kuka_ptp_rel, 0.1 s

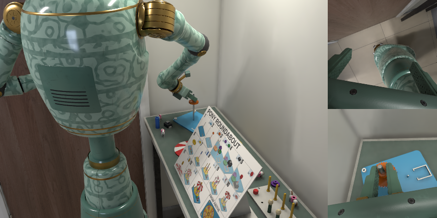R joints 63 22 -119 70 52 -89 -19, 502 -289 137, 49 -56 -66, -75 -66 1, 15. L joints -11 37 -37 130 46 -106 -104, 236 198 177, 21 -3 -98, -12 -99 0, 110. Torso joints 554. Base. Camera -1016 -500 866, 86 21 -46, 22 -98 -4

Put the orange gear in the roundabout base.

R: PTP_REL {A1 -1.78, A2 -1.70, A3 -0.23, A4 -4.11, A5 -1.24, A6 2.62, A7 -0.84}
R: GRIP(8.0)
